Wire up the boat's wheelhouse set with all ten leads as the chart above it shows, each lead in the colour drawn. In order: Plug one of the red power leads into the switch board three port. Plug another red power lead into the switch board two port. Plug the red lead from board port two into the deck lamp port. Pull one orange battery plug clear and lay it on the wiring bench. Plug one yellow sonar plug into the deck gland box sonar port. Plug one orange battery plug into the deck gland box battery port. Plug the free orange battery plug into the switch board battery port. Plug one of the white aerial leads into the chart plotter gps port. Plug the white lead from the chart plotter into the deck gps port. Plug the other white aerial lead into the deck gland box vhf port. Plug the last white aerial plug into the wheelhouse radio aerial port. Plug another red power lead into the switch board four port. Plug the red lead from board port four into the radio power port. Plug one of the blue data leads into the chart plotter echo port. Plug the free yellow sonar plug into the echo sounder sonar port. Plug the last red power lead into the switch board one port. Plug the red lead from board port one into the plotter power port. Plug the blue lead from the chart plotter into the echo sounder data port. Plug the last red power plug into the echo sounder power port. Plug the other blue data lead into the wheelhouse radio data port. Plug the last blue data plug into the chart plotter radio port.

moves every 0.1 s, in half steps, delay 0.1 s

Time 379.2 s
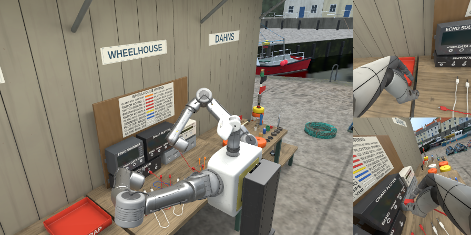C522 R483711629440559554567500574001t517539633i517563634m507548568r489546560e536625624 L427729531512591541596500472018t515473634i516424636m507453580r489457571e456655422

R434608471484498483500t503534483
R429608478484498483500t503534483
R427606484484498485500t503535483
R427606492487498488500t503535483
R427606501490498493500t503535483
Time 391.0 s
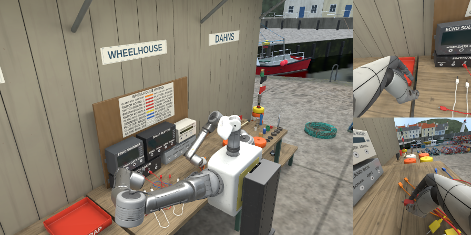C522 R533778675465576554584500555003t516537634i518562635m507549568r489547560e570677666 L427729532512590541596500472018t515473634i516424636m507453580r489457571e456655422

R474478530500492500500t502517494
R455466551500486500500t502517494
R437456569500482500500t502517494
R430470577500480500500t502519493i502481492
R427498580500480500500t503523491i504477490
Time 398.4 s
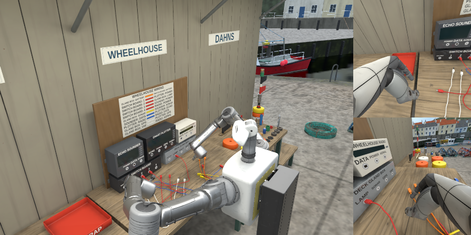C522 R530765680455578543570500572016t515528634i517574635m507547580r489543571e591664651 L441729517513591540596499472018t515473634i516424636m507453580r489457571e471655406

hold
hold
hold
hold
hold
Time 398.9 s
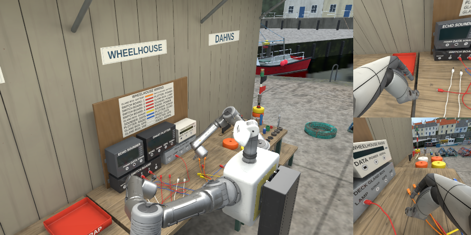C522 R532764679455578544570500572016t515528634i517574635m507547580r489543571e591663651 L442729516512590541596500472018t515473634i516424636m507453580r489457571e472655406

R506498500500502500500
R514502509500516500500
R523510520502530501500
R530518530502544501500
R536522540500554500500
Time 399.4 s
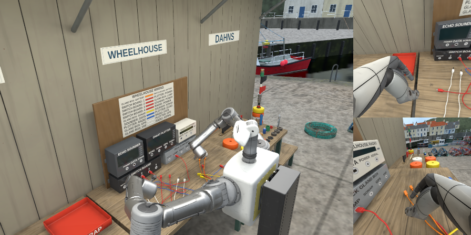C522 R536766683464577552583500556016t515528634i517574635m507547580r489543571e589667651 L443728516512590541596500472018t515473634i516424636m507453580r489457571e472655406

R539524543499560502500
R542526542502560501500
R540528541502558501500
R538530541502556501500
R533526537502550501500
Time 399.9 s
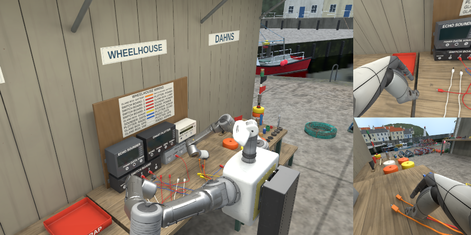C522 R547773695496577564600500506016t515528634i517574635m507547580r489543571e584680650 L442728516512590541596500472018t515473634i516424636m507453580r489457571e472655406

R529520530502540501500
R516512515500522500500
hold
R502498499
hold
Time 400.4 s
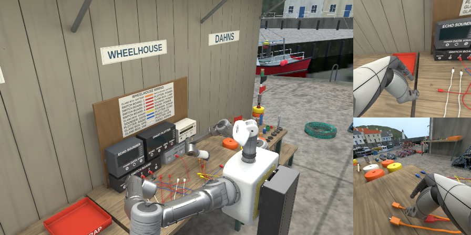C522 R551776699509577563599500487016t515528634i517574635m507547580r489543571e582686649 L442729516512590541596500472018t515473634i516424636m507453580r489457571e472655406

hold
hold
R505508518502502501500
R509516538502506501500
R510524555500510500500
R511528560500512500500
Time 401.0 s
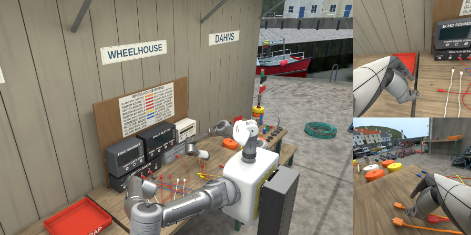C522 R552778704510576564599500484016t515528634i517574635m507547580r489543571e580692648 L442729516512590541596500472018t515473634i516424636m507453580r489457571e472655406

R511532547499510502500
R508532530t500502500
R506526514502502501500t501506500i500496500
R505520506i500492500
R502510501t501505500i500491500
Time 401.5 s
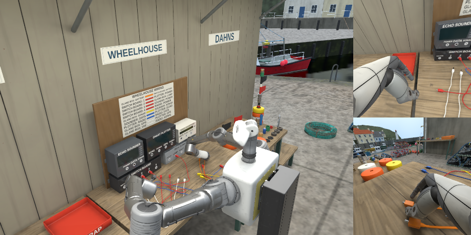C522 R553787714515577563597500477012t515531634i517572635m507547580r489543571e575703644 L442729516512591541596500472018t515473634i516424636m507453580r489457571e472655406

Rt501504500i500496500
Rt500501500
Rt501511497i502490497m500500499r500500499
Rt503525490i505475490m500500497r500500497
Rt504534484i506467483m500500496
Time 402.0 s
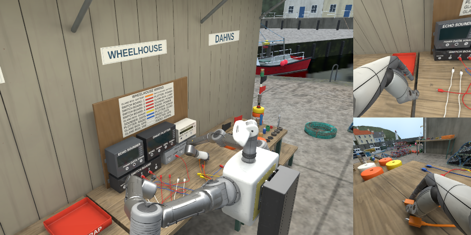C522 R553788714514576563597500478002t516537634i518564635m507547580r489543571e574703644 L442729516512590541596500472018t515473634i516424636m507453580r489457571e472655406

R502492499506500500500t502526489i500475488r500500497
R503484497513500498500t502516494i492483492m500500497r500500497
R502472494527500494500t502516494i498483493m500500497r500500497
R502464494536500490500t503517494i501484494m500500497r500500497
R500462494538500491500t503520493i502483493m500500497r500501497
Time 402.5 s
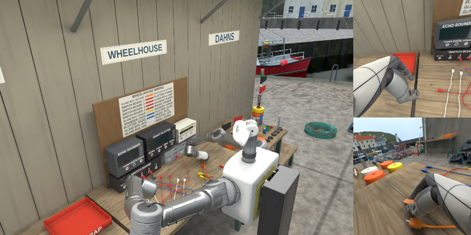C522 R553783714516566573598500478002t516537634i517562635m507547574r489543566e573700644 L443729516512591541596500472018t515473634i516424636m507453580r489457571e472655406

R501466496533500493500t503518494i502485494m500500497r500501497
R503480497522500496500t503520493i502482493m500500497r500501497
R502492499t503518494i503484494m500500497r500501497
Rm500500497
Rm500501498r500501499
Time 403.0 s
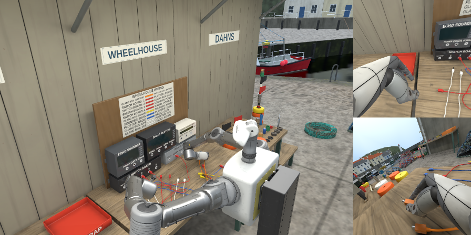C522 R553777714519550585598501478002t516537634i517563635m507547570r489545561e571699643 L442729516512590541596500472018t515473634i516424636m507453580r489457571e472655406

hold
hold
R503476490504500499500
R501450482509498499500
R499424475511496497500t503520493i502482493m500501499r500501499
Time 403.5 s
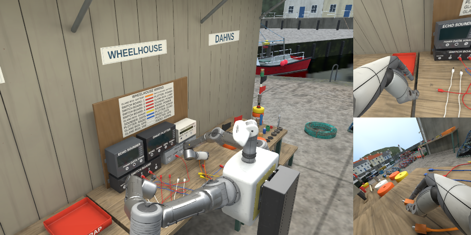C522 R553774713519548586598501478002t516537634i518563635m507548568r489546561e572695644 L442729516512590541596500472018t515473634i516424636m507453580r489457571e472655406

R497408470516492496500t504524491i504478491
R495390467518482497500t504528488i505474488
R495380467520474498500t505531486i504470485
R495372467523470499500t506533484i499467481
R495372467523468499500t506537481i505463479
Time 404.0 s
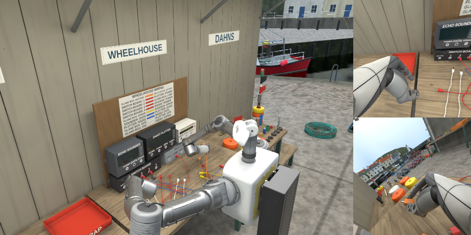C522 R551750706507536593600501492001t517539634i520563635m507549568r489547560e577675647 L442729516512590541596500472018t515473634i516424636m507453580r489457571e472655406

R495372467523468501500t506537480i507464479e524396489
R497372468523468501500t506537481
R497372468524468503500t506537481
R497372470524468505500t506536481
R497372470523468507500t506537481
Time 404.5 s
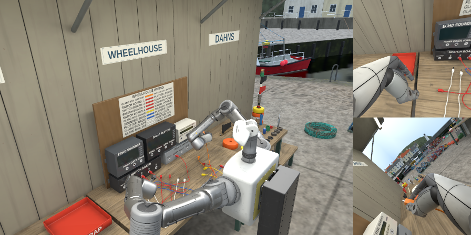C522 R548713696475514596597500525001t517539634i517563635m507549567r489547560e590642644 L442729516512590541596500472018t515473634i516424636m507453580r489457571e472655406

R496372472522468509500t506537481
R499374477522470509500t506537481
R501372484522474511500t506537481
R501370490522478511500t506537481e564440467
R502370492519480512500t506537481e565446466
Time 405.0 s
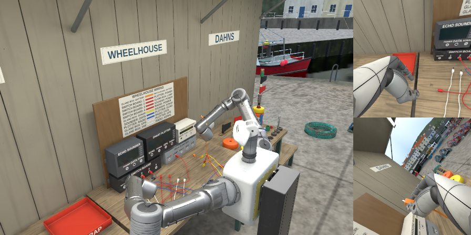C522 R546678690449494586586500551001t517539633i517563635m507549567r489547560e608623636 L442729516512590541596500472018t515473634i516424636m507453580r489457571e472655406

R502370492517482512500t506537481
R502368492515482511500t506537481
R502368494510480507500t506537481e598488480
R504368495503480503500t506537481e613518493
R506366494502480501500t506536481e608536502
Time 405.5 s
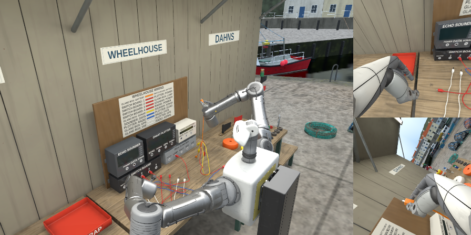C522 R544643688436479574576500565001t517539633i517563635m507549567r489547560e633617630 L442729516512590541596500472018t515473634i516424636m507453580r489457571e472655406

R506366495502480501500t506536481e587530497
R504376495502484501500t506537481e558520495
R502388494500488500500t506536481e535514496
R499400496t506536481e514500494
R501408498t506536481e501488490
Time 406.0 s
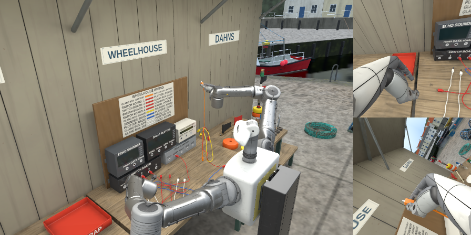C522 R544611686427480565567500575001t517539633i517563635m507549567r489547560e647622628 L443728516512590541596500472018t515473634i516424636m507453580r489457571e472655406

R503414497t506536481e495482488
R505416497t506536481e493480488
R505414497t506536481e490478486
R503416497t506536481e488476486
R502428499502500501500t506536481e487478488
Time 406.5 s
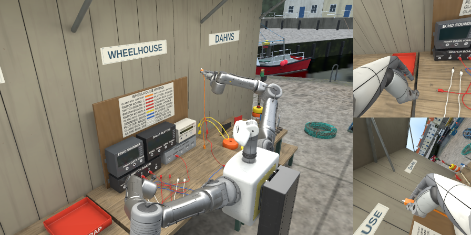C522 R544591686427480565566500575001t517539633i517563635m507549567r489547560e647617625 L443729516512590541596500472018t515473634i516424636m507453580r489457571e472655406

R502442499t506536481
R502466499t506536481
Rt506536481
Rt506536481
Rt506536481
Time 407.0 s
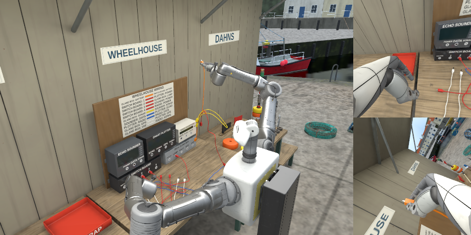C522 R544579686427479565566500575001t517539633i517563635m507549567r489547560e644614623 L442729516512590541596500472018t515473634i516424636m507453580r489457571e472655406

Rt506536481
Rt506536482
R505498497t506536482
Rt506536482
Rt506536481
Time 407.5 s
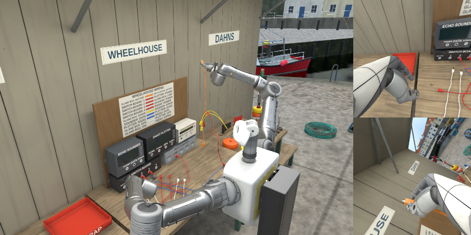C522 R544579686427479565566500575001t517539633i517563635m507549567r489547560e645614623 L442729516512590541596500472018t515473634i516424636m507453580r489457571e472655406

Rt506536482
Rt506536482
Rt506536482
Rt506536482
Rt506536482
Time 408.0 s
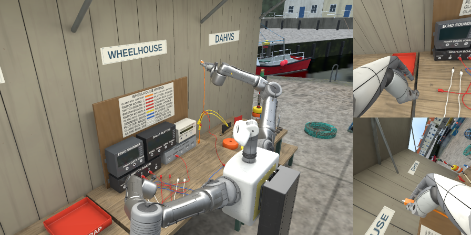C522 R544579686427479565566500575001t517539633i517563635m507549567r489547560e645614623 L442729516512591541596500472018t515473634i516424636m507453580r489457571e472655406

Rt506536482
Rt506536482
Rt506536482
Rt506536482
Rt506536482
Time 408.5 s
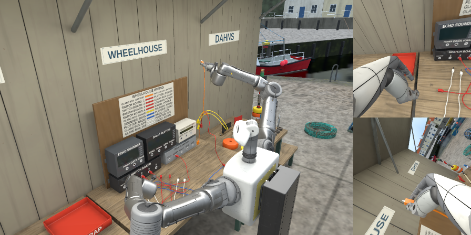C522 R544579686427479565566500575001t517539633i517563635m507549567r489547560e645614623 L443729516512590541596500472018t515473634i516424636m507453580r489457571e472655406

Rt506536482
Rt506536482
Rt506536482
Rt506536482
Rt506536482
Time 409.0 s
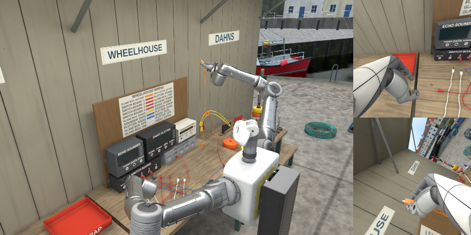C522 R544579686427479565566500575001t517539633i517563635m507549567r489547560e645614623 L443729516512591541596500472018t515473634i516424636m507453580r489457571e472655406

Rt506536482
Rt506536482
Rt506536482
Rt506536482i508463479
Rt506536482
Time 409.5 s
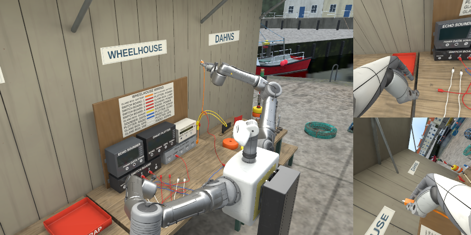C522 R544579686427479565566500575001t517539633i517563635m507549567r489547560e645614623 L442729516512590541596500472018t515473634i516424636m507453580r489457571e472655406

Rt505536482
Rt505536482
Rt505536482
Rt505536482
Rt505536482
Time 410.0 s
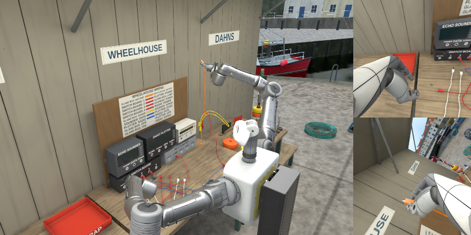C522 R544579686427479565566500575001t517539633i517563635m507549567r489547560e645614623 L443729516512590541596500472018t515473634i516424636m507453580r489457571e472655406

Rt505536482
Rt505536482
Rt505536482
Rt505536482
Rt505536482
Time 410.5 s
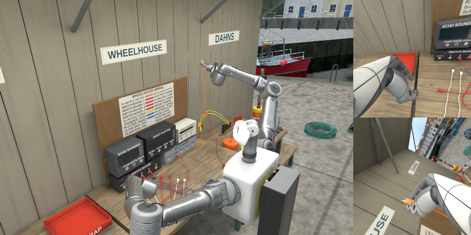C522 R544579686427479565566500575001t517539633i517563635m507549567r489547560e645614623 L442729516512590541596500472018t515473634i516424636m507453580r489457571e472655406

Rt505536482
Rt505536482i508463478
Rt505536482
Rt505536482
Rt505536482
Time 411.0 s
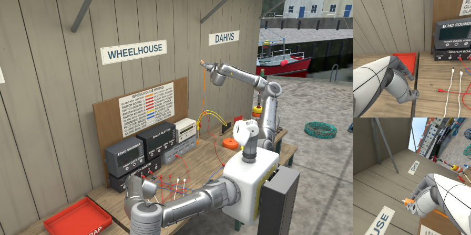C522 R544579686427479565566500575001t517539633i517563635m507549567r489547560e645614623 L443729516512590541596500472018t515473634i516424636m507453580r489457571e472655406

Rt505536482
Rt505536482
Rt505536482
Rt505536482
Rt505536482
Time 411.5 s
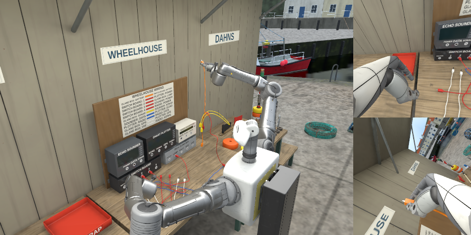C522 R544579686427479565566500575001t517539633i517563635m507549567r489547560e645614623 L442729516512591541596500472018t515473634i516424636m507453580r489457571e472655406

Rt505536482
Rt505536482
Rt505536482
Rt505536482
Rt505536482
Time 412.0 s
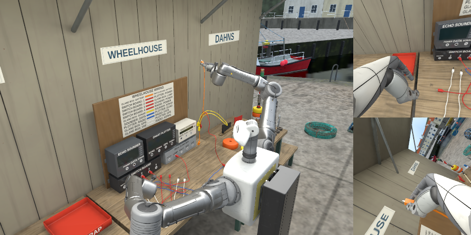C522 R544579686427479565566500575001t517539633i517563635m507549567r489547560e645614623 L442729516512591541596500472018t515473634i516424636m507453580r489457571e472655406

Rt505536482
Rt505536482
Rt505536482
Rt505536482
Rt505536482
